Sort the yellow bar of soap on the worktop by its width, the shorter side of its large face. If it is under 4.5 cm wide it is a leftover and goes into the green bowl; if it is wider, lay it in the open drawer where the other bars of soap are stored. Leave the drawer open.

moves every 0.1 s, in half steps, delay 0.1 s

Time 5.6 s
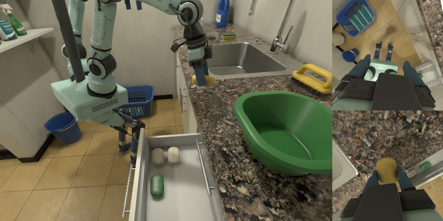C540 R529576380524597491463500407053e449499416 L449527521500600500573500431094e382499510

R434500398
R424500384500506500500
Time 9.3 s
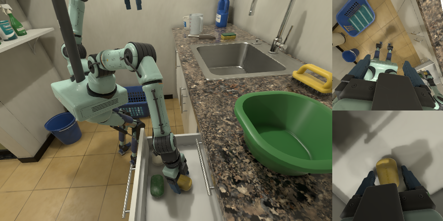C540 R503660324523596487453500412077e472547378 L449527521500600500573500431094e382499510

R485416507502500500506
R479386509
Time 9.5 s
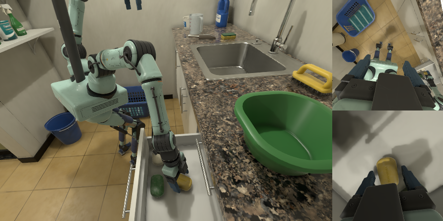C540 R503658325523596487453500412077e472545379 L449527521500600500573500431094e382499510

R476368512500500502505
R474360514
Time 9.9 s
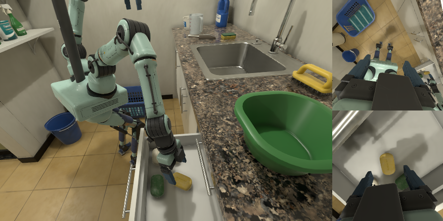C540 R500642326523597488453500412088e469530385 L449527521500600500573500431094e382499510

R476376512
R481404508
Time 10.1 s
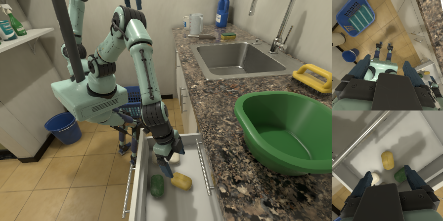C540 R498630327523597488453500412093e466523390 L449527521500600500573500431094e382499510

R487432507
R493464504
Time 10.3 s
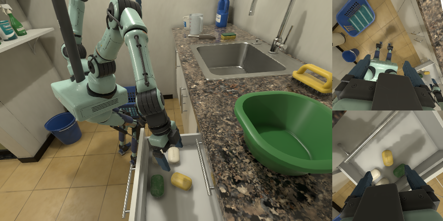C540 R496618328523597488453500412093e463518393 L449527521500600500573500431094e382499510

hold
hold
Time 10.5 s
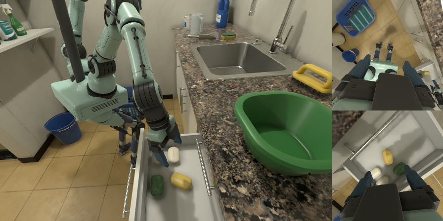C540 R495614329523597488453500412093e462516395 L449527521500600500573500431094e382499510

hold
hold
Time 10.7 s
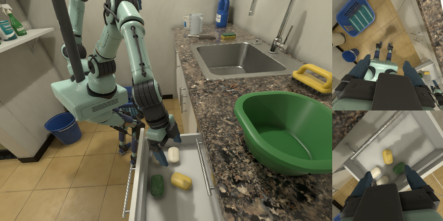C540 R495614329523597488453500412093e462515395 L449527521500600500573500431094e382499510

hold
hold
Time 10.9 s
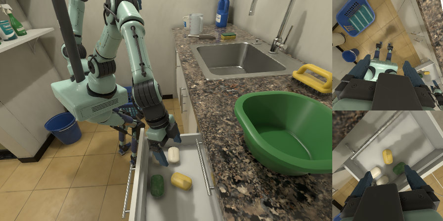C540 R495614329523597488453500412093e462515395 L449527521500600500573500431094e382499510

hold
hold
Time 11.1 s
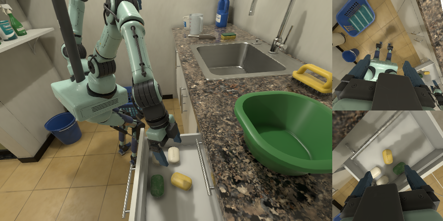C540 R495614329523597488453500412093e462515395 L449527521500600500573500431094e382499510

hold
hold
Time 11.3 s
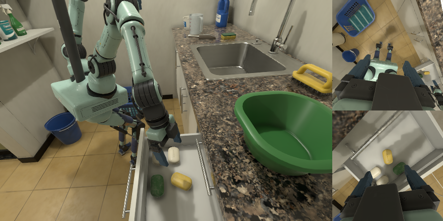C540 R495614329523597488453500412093e462515395 L449527521500600500573500431094e382499510

done
